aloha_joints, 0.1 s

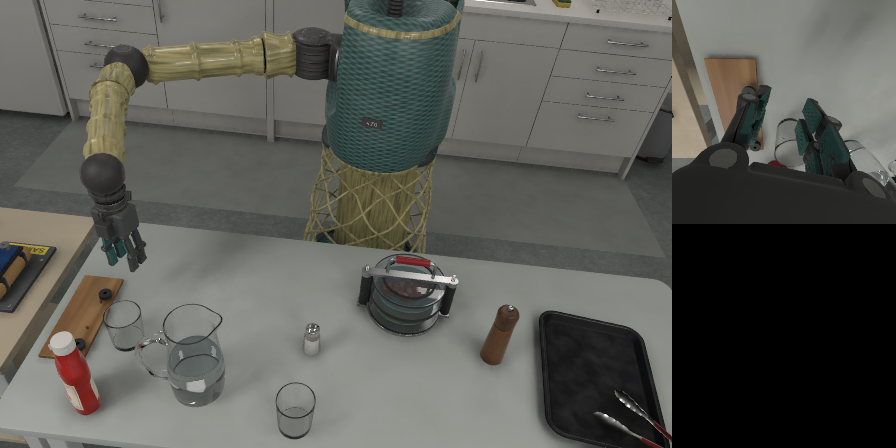R joints 89 61 90 91 92 87 -146, 791 -445 147, 1 5 -100, 8 100 5, 44. Torso joints 564. Base. Camera 1578 203 1071, -75 -15 -65, -26 96 7
[1.552, 1.070, 1.570, 1.585, 1.599, 1.517, -2.545, 0.40, 0.564, 0.000, 0.000, 0.000]

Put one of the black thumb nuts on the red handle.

[1.514, 1.059, 1.561, 1.483, 1.555, 1.503, -2.699, 0.40, 0.567, 0.000, 0.000, 0.000]
